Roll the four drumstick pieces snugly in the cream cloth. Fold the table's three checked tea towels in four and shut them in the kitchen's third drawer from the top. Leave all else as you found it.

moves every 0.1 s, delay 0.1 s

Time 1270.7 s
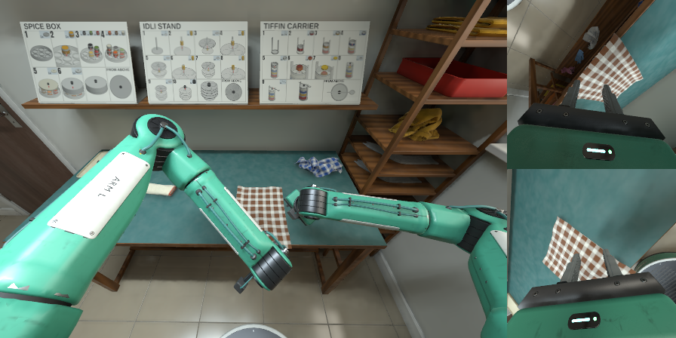C543 R536651348497585553556545431044e627598296 L503656317497582557455447572044e446558333 E500542

R492507472511511506503 L481507499511512508503
R492507472511511507500 L480507499511512508500e508507499
R492507473512511507500 L480507499511511509500e502515501
R492507473512510507500e495516494 L480507499511511509500e496520501
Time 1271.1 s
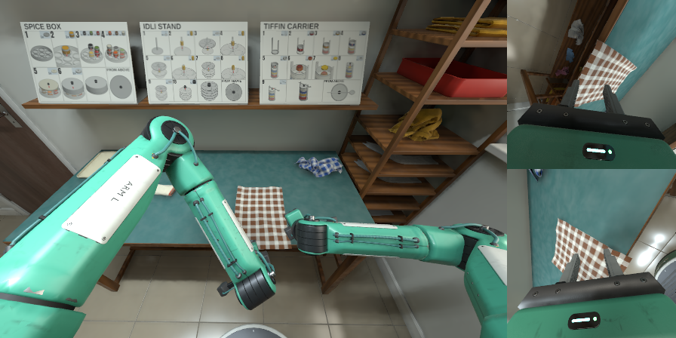C543 R533654337499574567540562432047e625608291 L496659317499571570475432569047e449561332 E500542

R492508474512510507500e490526488 L481507499511511508500e496521500
R492512479514507508500 L483511501513510507500e503522499
R494519482515504509500 L487515501515510504500e498535497
R496521485517501509500 L489516501517510503500e472554496
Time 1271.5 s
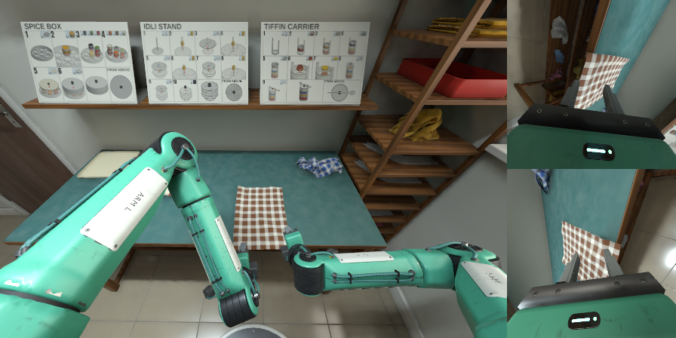C543 R530660328499560580524578443047e623619284 L489664318505557582492418557047e449573332 E500542

R494522486517501510500 L487517501517509503500e449566491
R493521486517501510500 L485517501517508503500e441566484
R493520485517501510500 L486516501517509502500e445556479
R494521484517501510500 L487516501517509502500e450547476
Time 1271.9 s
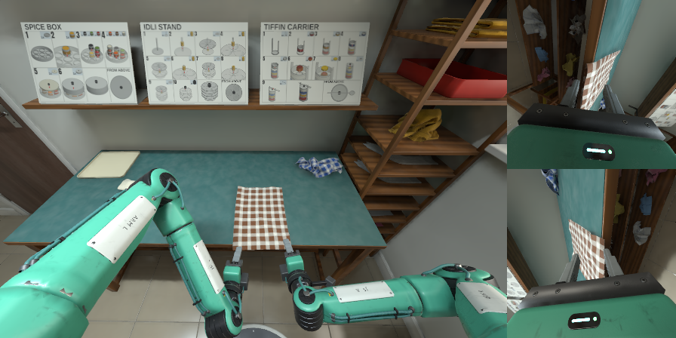C543 R528669322493537592511592463047e622628274 L484672318514536592501407536047e427599326 E500542

R495520485516501509500 L488514501516509503500e457536477
R497512491510501506500 L492509500510506502500e474521485
Le490507494
R500499500
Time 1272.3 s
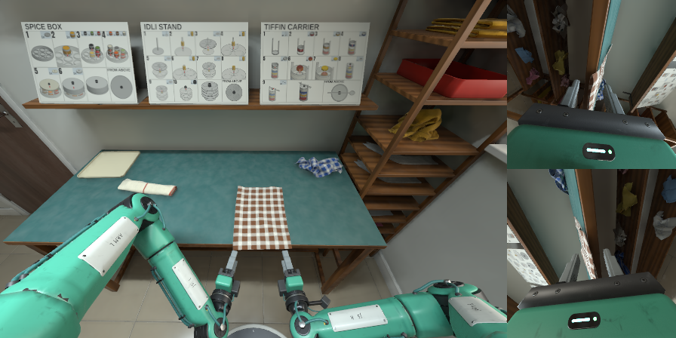C543 R527675318492522597502597478047e619633270 L481676319521522595506403522047e416609320 E500542

L501499500
hold
hold
R501499500
hold
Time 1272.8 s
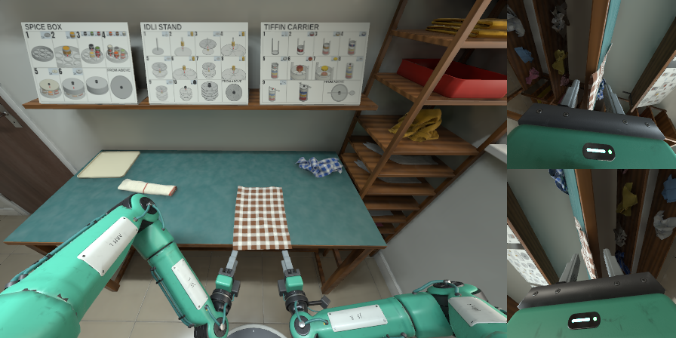C543 R527675318492523597502597477047e619633270 L481676319521523595506403522047e416609320 E500542

hold
hold
L501499506e492501498
L502499513500500500497e484501495
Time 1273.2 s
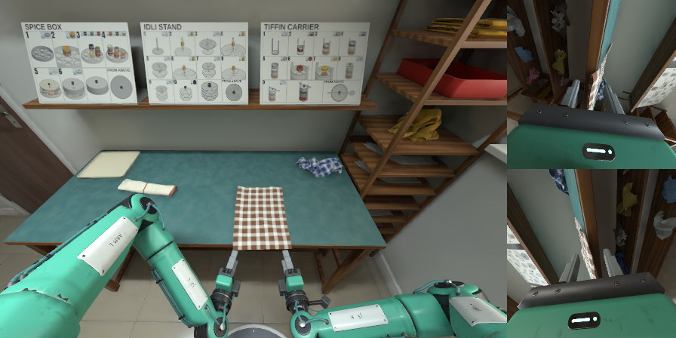C543 R527675318492523597502597477047e619633270 L481676320522523595506403522047e414609320 E500542

L501499517e480502493
L502499517e481502493
L502499516e482504492
L502498515501500500492e484504492
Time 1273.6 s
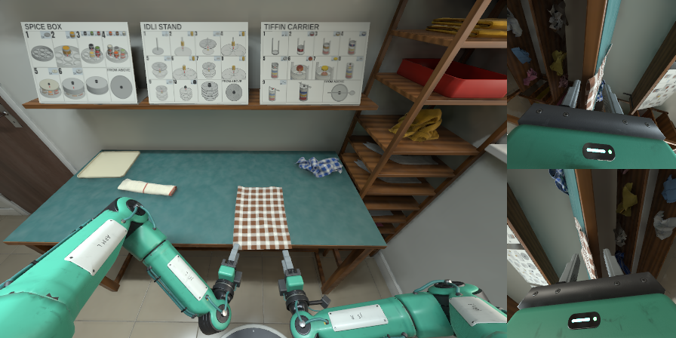C543 R527675318492523597502597477047e619633270 L483676327521523595506403522044e407610317 E500542

L501497509e487503493
L500495502500500500494e489503494
L500493498e490502495
L500494498500501500493e491502495
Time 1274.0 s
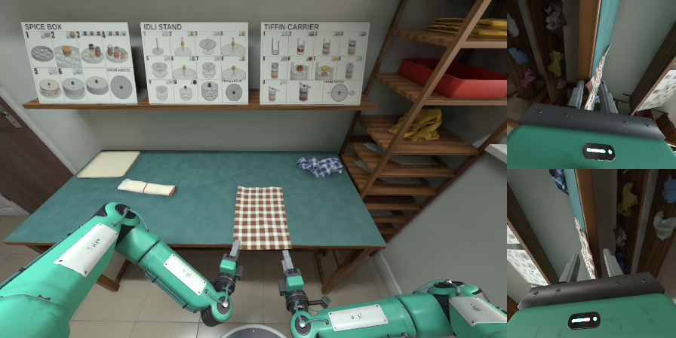C543 R527675318492523597502597477047e619633270 L483674329521523595506403522030e402612314 E500542

L500496498e492504494
L499499498500500500493e493506493
Le493507492
L500500499501500499495
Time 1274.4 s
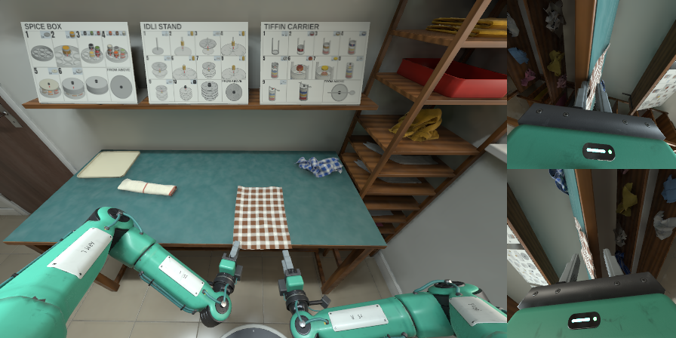C543 R527675318492523597502597477047e619633270 L483673329521523595506403522016e398614311 E500542

L500501498e494506492
L500501499500500500497e493507491
Le493506492
L500500499500500500495e494506493
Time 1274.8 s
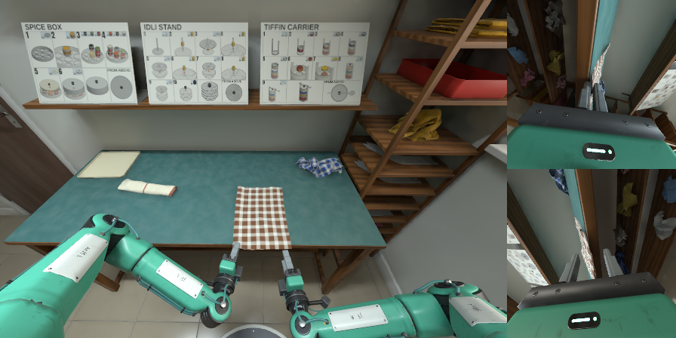C543 R527675318492523597502597477047e619633270 L483674329521523595506403522006e396617308 E500542

L500500499e494506492
Le494506492
hold
hold
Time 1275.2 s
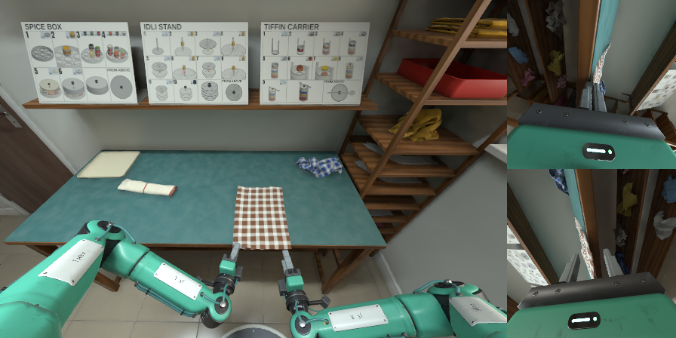C543 R527675318492523597502597477047e619633270 L483674329521523595506403522003e394619305 E500542

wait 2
L498499496e497503496
L497499493e493505491
L496500492e492506489
L496500492e492506490
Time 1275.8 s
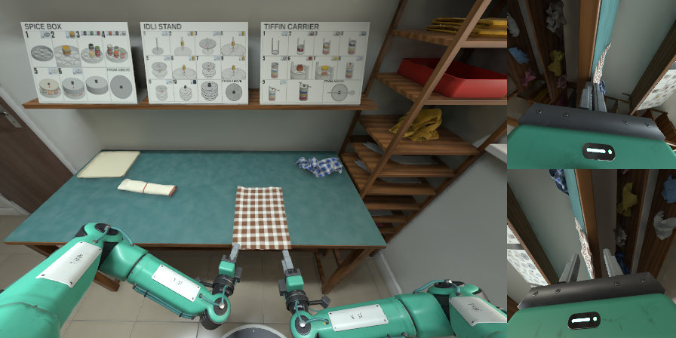C543 R527675318492523597502597478047e619633270 L482675327521523595506403522003e392621302 E500542

Le495504494
hold
hold
hold
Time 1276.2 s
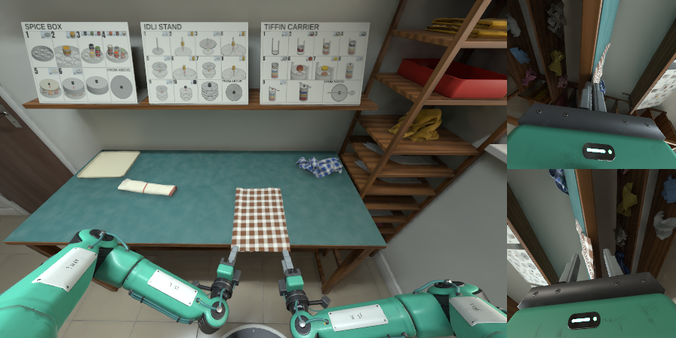C543 R527675318492523597502597477047e619633270 L481674326521522595506403522003e390622301 E500542

hold
R503502506
R505505513
R505504516
R502502516
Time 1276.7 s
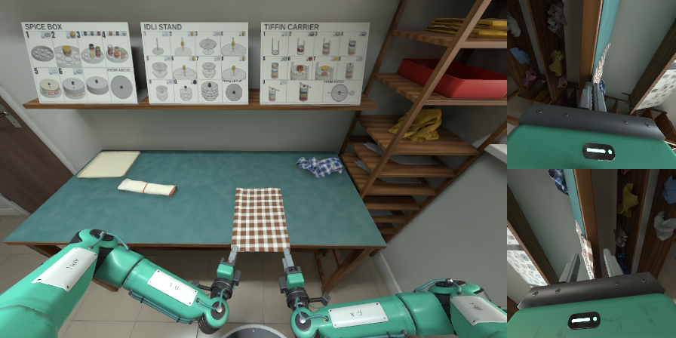C543 R528676322492523597502597478047e620632271 L481674326521522595506403522003e390622301 E500542

R500500515
R499499514500500500496
R500496508
R500493502500500500494
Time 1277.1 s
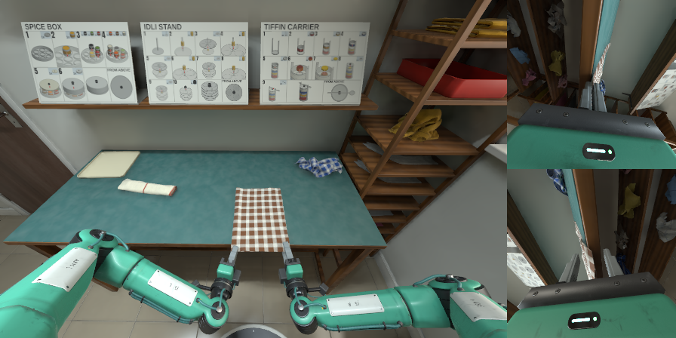C543 R529677328492523597502597478043e620631273 L481674326521522595506403522003e390622301 E500542

R500492498e502496504
R500492498500500500496
R499492498
R499492498500500500491
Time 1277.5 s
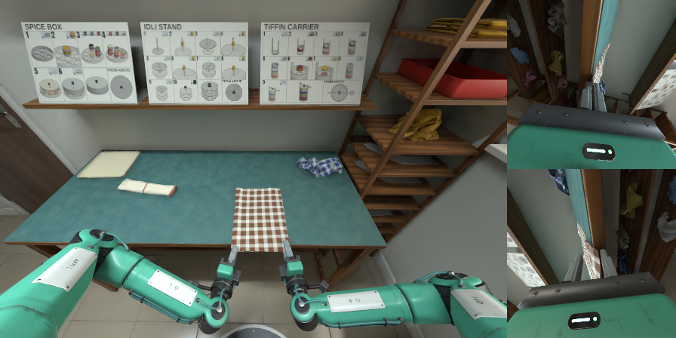C543 R529674328492523597502597477035e621630274 L481674326521522595506403522003e390622301 E500542

R500495498
R500499497501500500493
R500501497
R500502497500500500494
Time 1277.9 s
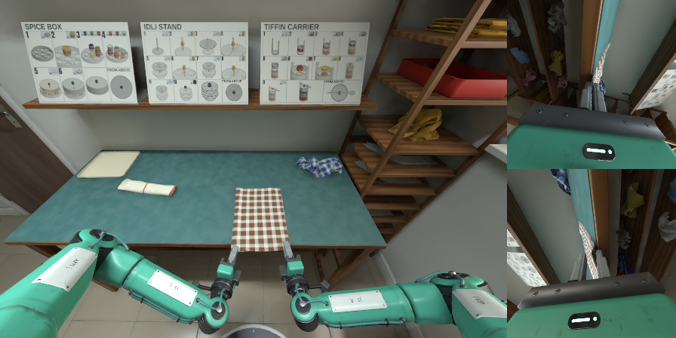C543 R528672327492522597502597478019e621630273 L481674326521522595506403522003e390622301 E500542

R500502498
R500502498500500500496
R500501499
R500501499500500500493
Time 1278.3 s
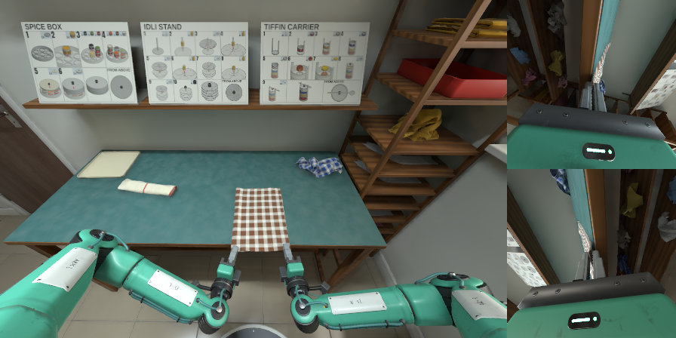C543 R529673327492522597502597478007e621630273 L481674326521522595506403522003e390622301 E500542

R499501499
R499502499
R500501499
hold
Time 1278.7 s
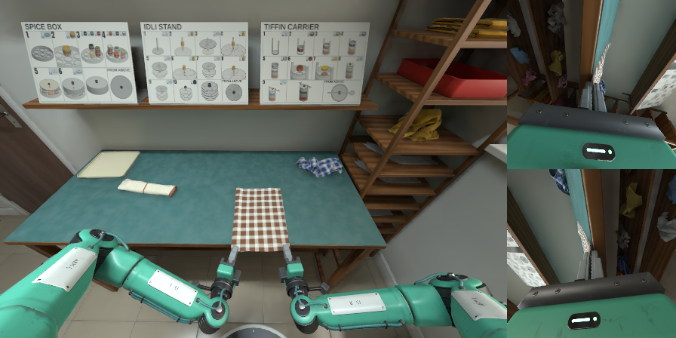C543 R528674327492522597502597478003e620630273 L481674326521522595506403522003e390622301 E500542

hold
hold
R500491501493500500500 L499490501494500500500
R500482502486500500500 L499481503487500500500
R500477503483500500500 L499477505483500500500
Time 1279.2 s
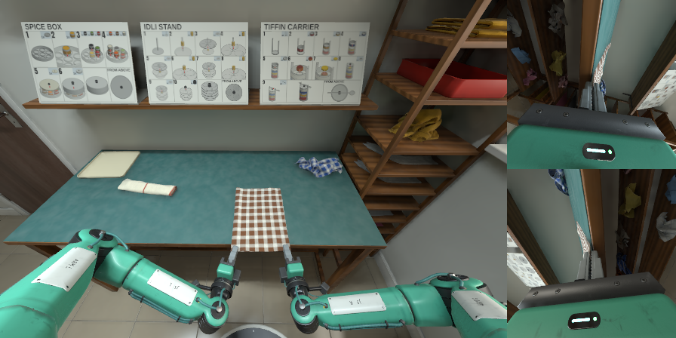C543 R528672327492529595502596471003e622628274 L481672327521528594506404527003e388618302 E500542

R500477503484500500500e508482514 L500478504483500500500
R500477503484500500500 L500477504484500500500
R500477502484500500500 L500476504484500500500e491474511
R500474501484500500500 L500474503484500500500e492472512
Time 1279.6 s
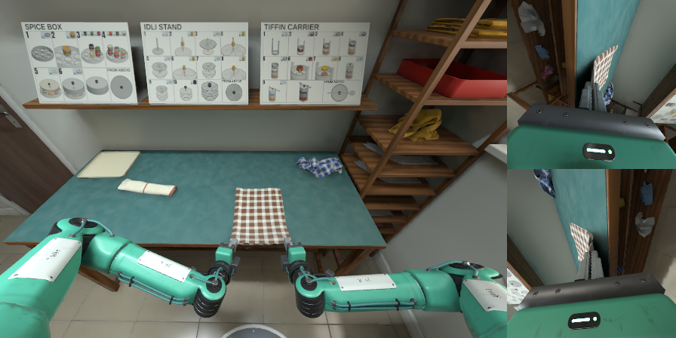C543 R529663329492551586502586449003e625621279 L481663329521550584506414550003e383609306 E500542

R500471501484500500500 L500472502484500500500e492472511
R500471500484500500500 L500471501484500500500e493472510
R499471500484500500500 L500471501485500500500e493471510
R499471500485500500500 L500471501485500500500e495470510
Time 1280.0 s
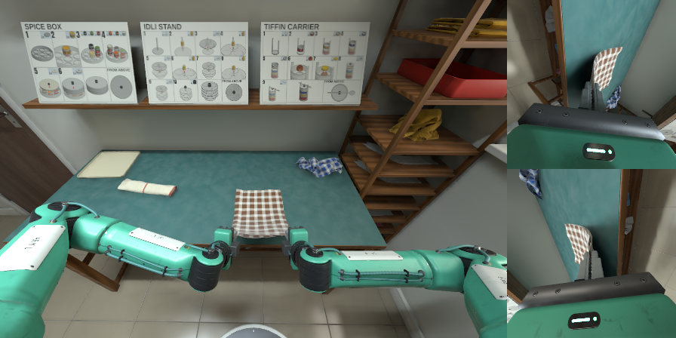C543 R529651329491569572502572431003e626613287 L481651330521568570507427569003e380597310 E500542

R500471500485500500500 L500471501484500500500e495469509
R500471500484500500500 L500471501484500500500
R500470499484501500500 L500470500484500500500
R499467496484501500500 L500467496484500500500
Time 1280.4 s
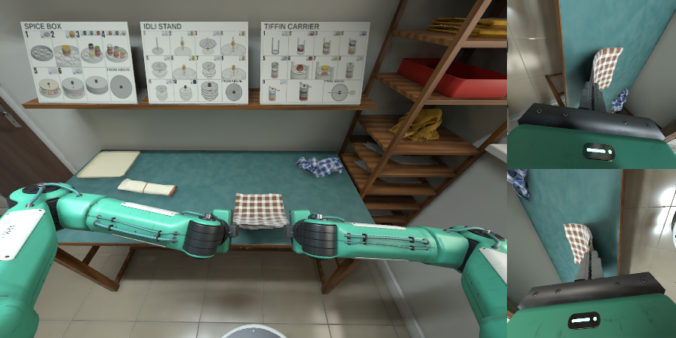C543 R529639330491583555502555416003e625604294 L481639331521582553507445583003e378584313 E500542

R499463492484500500500 L500462492484500500500
R500460490484500500500 L500461490484500500500
R500460489484500500500e492474519 L500460490484500500500
R499460489484500500500e496466519 L500461490484500500500
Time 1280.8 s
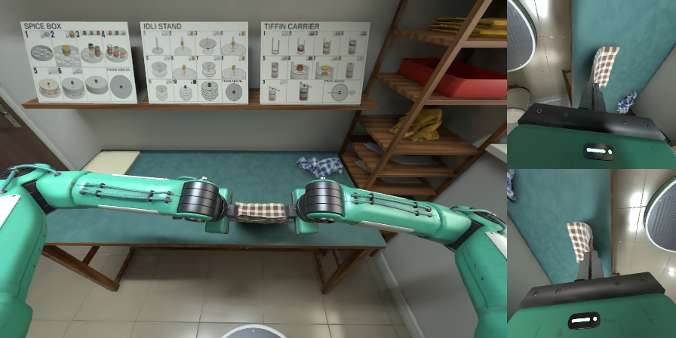C543 R529623327491593534501535406003e622595302 L481623328521592533507465593003e377572315 E500542

R499461490485500500500e500458517 L499462490485500500500
R500467491489500500500e502458512 L500467490489500500500
R500473492493500500500e504464507 L500473491493500500500
R500477492496500500500e501469505 L500477492496500500500
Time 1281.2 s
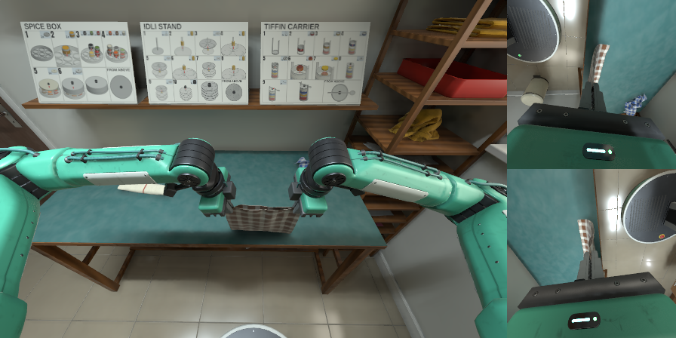C543 R529609324490598517501517401003e623578307 L481609324520597515507483598003e378564316 E500542

R500477492497500500500e500478504 L500477493497500500500
R500477493497500500500e500482503 L500478493497500500500
R500479494496500500500e501481502 L500480493497500500500
R500492495e502486500 L500492495
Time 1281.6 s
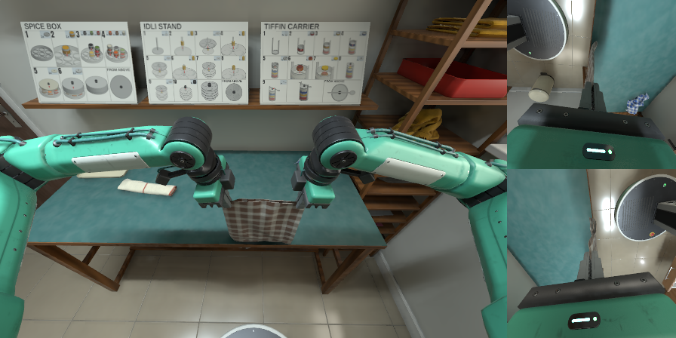C543 R529599321490599512501512401003e623569309 L481599322520597511507487599003e378559316 E500542

R500504497e504495498 L500504497
R500510498e502502498 L500511498
R500511498e502504498 L500510499
R500507498 L500506499
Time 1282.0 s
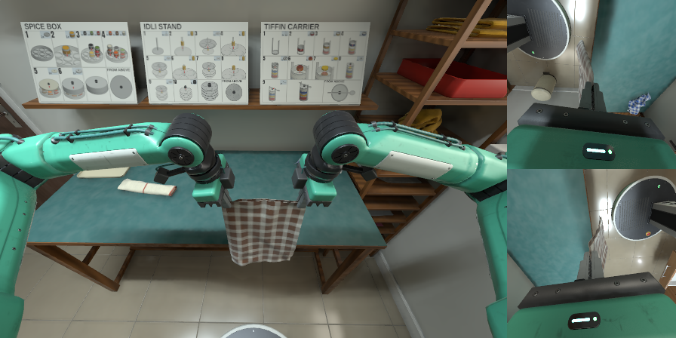C543 R529601320490599510501510401003e624568308 L481601321520597510507488599003e378561316 E500542

hold
hold
hold
R500503502 L500503501
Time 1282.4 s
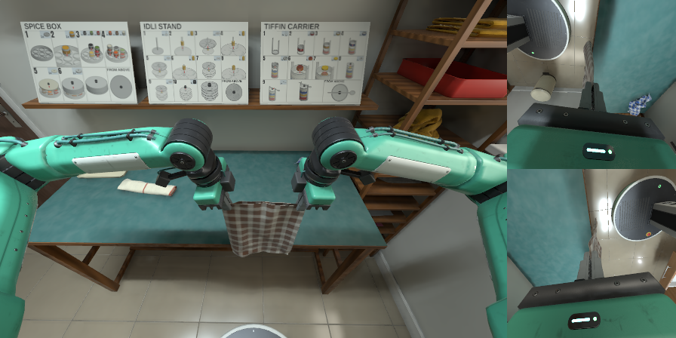C543 R529602320490599510501511401003e624568308 L481602321520597510507488599003e378561316 E500542

R500507504 L500507504
R500508505 L500509505
R500507507 L500508507
R500505513501500500500 L499505513501500500500
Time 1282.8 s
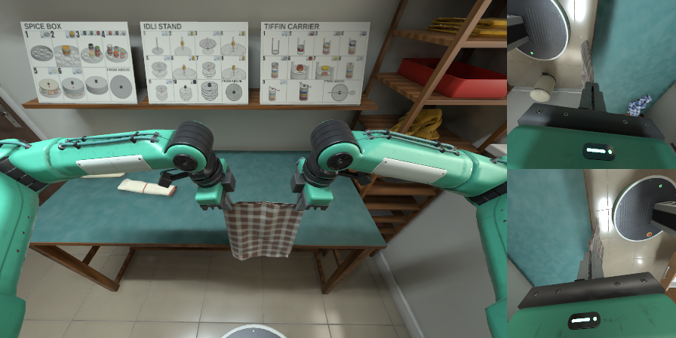C543 R529605322490599510501510401003e624570308 L481605323520597510507489599003e378563316 E500542

R500502519502500500500 L499501520502500500500
R500500523503500500500 L500500523502500500500e502497501
R500500524503500500500 L500500524503500500500e501498501
R500501523503500500500 L500500523503500500500
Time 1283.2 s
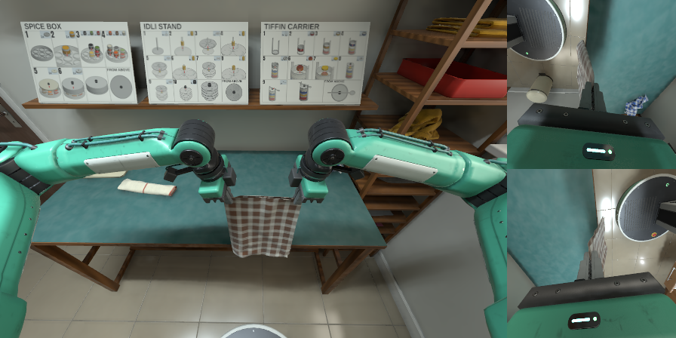C543 R529606331490599513501513401003e623571308 L481607332520597512507487599003e379564316 E500542

R499501523503500500500 L500501523503500500500
R499500523503500500500 L500501523
R500502523503500500500 L499502523503499500500
R500505522503500500500 L499505522504500500500
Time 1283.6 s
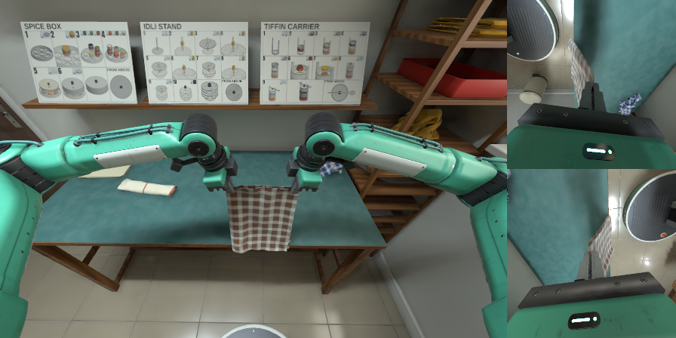C543 R529607341490598516501517401003e622571309 L482607342520597515507483598003e380564317 E500542

R500508521504500500500 L500508521504500500500
R500510521504500500500 L500510521504500500500
R500510521504500500500 L500510521504500500500
R500510521505500500500 L500511521504500500500
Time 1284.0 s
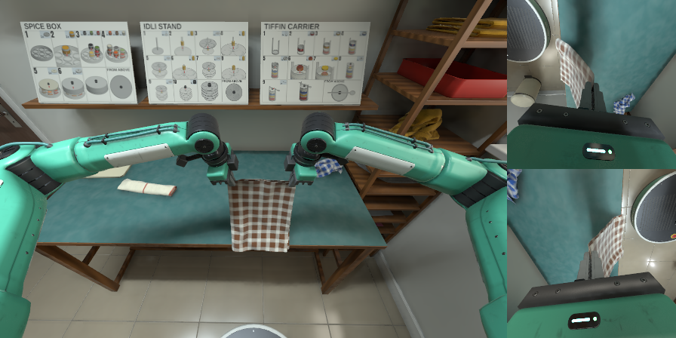C543 R529611351491597521501521402003e621574310 L482611352520596520507478597003e381567318 E500542

R500511521505500500500 L500511521505500500500
R500513518504500500500 L500513518505500500500e504504502
R500515515504500500500 L500515515504500500500
R500517513505500500500 L500517513504500500500
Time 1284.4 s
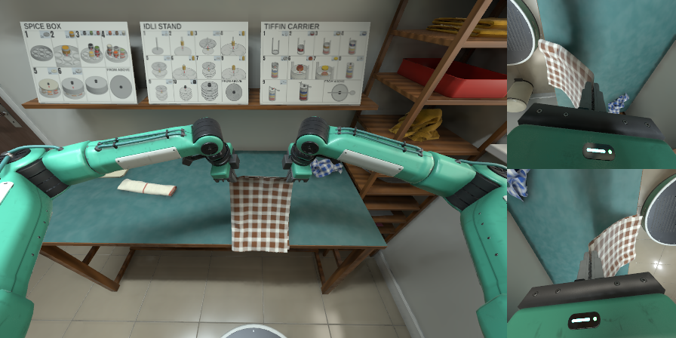C543 R529617359491596527502527404003e620576310 L482617360520594526508472596003e382569318 E500542

R500517513505500500500 L500517513504500500500
R500517513504500500500 L499517513505500500500
R500517513504500500500 L499517513505500500500
R500520511505500500500e499508499 L499521511505500500500
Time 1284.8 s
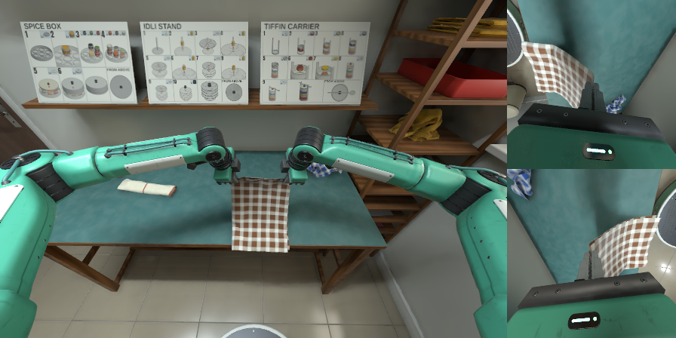C543 R529624365491594532502533405003e619580310 L482625366520593532508466594003e383573318 E500542

R501523509505500500500e500509498 L500523509505500500500
R501525508505500500500 L500525508505500500500
R500524508505500500500 L500523508505500500500
R500515505 L500514504
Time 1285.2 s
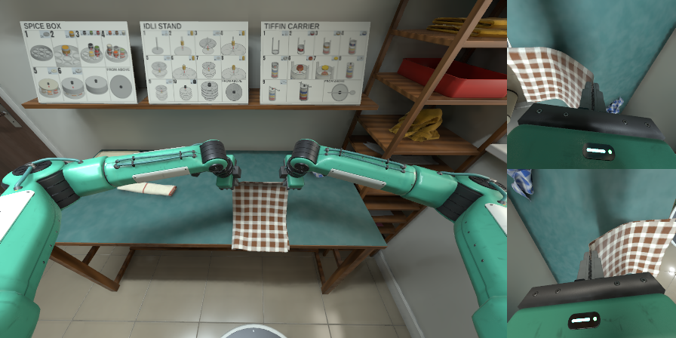C543 R529634370491592539502539408003e619585309 L482635370520590538508460591003e383579318 E500542

L500504500
hold
hold
hold
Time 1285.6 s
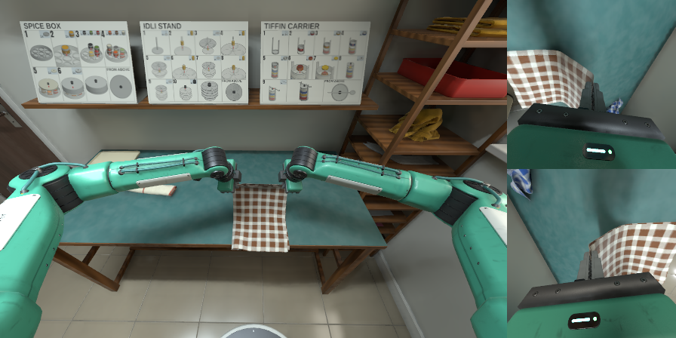C543 R529637370491591540502541409003e619586309 L482637371521590539508459591003e384580317 E500542

hold
hold
L500499499
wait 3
R500500499501500500500 L500501499501500500500
R500508497503500500500 L500508497503500500500
R500517494506500500500 L500517495506500500500
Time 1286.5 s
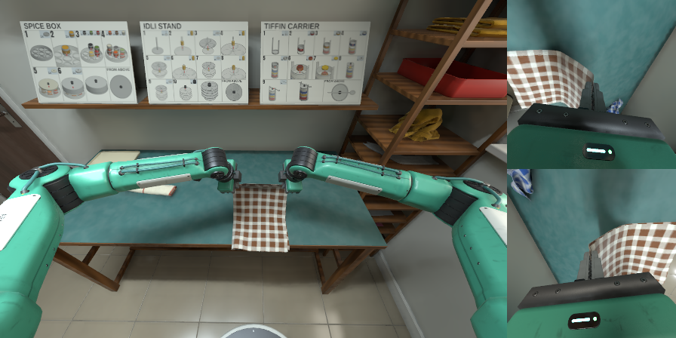C543 R529638370491590542502542409003e619586308 L482639371521589540508457590003e383581317 E500542

R500522493507500500500 L500521494507500500500
R500520493508500500500 L501520493508500500500
R499514489508500500500 L501514488508500500500e497511495
R499507483508500500500 L500507482508500500500e495508494
